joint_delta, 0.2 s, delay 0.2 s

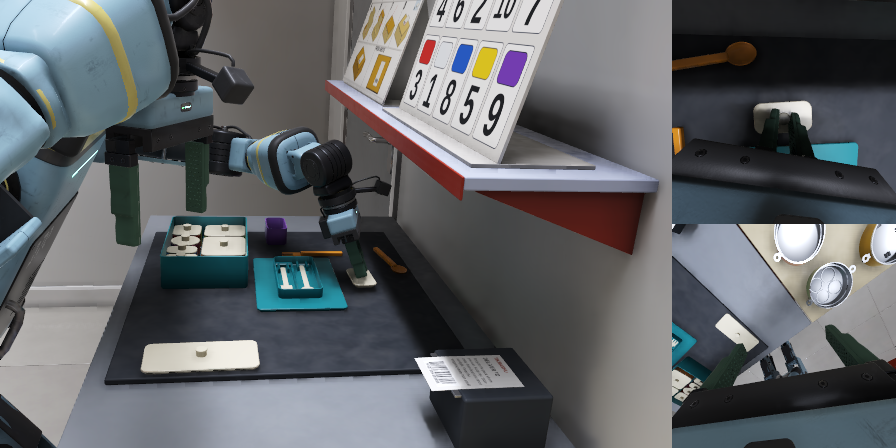R joints 157 73 -86 126 127 -115 89, 311 -332 1139, -1 0 -100, -45 -90 1, 110. L joints 102 32 -74 93 63 -83 45, 612 146 890, 34 -8 -94, -23 -97 0, 15. Torso joints 392. Base. Camera 375 -954 1330, 16 94 -30, 99 -15 5

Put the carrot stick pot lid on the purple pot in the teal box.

R502499501499502499501500 L518631526619557476487485 T499 B500500500
